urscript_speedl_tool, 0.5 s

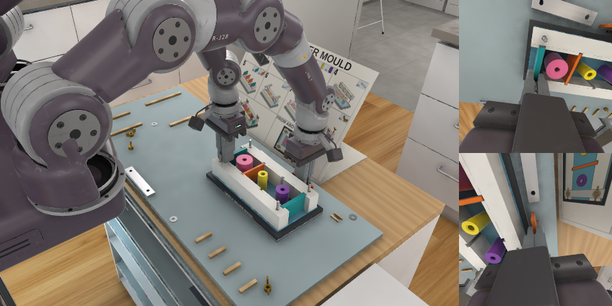R 171 635 732, 0 100 0, 80 0 60, 5. L -10 601 782, 1 100 0, 60 0 -80, 9. Base. Camera 687, 0 61 80, 100 0 0

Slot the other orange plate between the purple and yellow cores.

speedl(in_tool([0.000, 0.000, 0.000, 0.00, 0.00, 0.00]), a=5) # right
rq_move(255) # right
speedl(in_tool([0.000, 0.000, -0.001, 0.00, 0.00, 0.00]), a=5) # left
rq_move(191) # left
set_base([0.000, 0.000, 0.000])
